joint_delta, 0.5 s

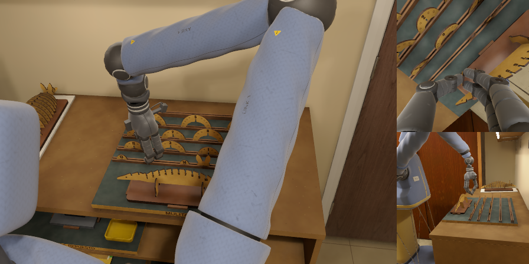R joints 126 19 -117 117 -64 22 -36, 649 -8 117, 3 -3 -100, -75 -66 -1, 0, tips 0 -10 175, 15 10 178, -15 10 178. Torso joints 586. Base. Camera -147 -307 905, 75 14 -65, 14 -99 -4

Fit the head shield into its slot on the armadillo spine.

R538446505529527538165500t500527485i500478489m500478489 B500500500
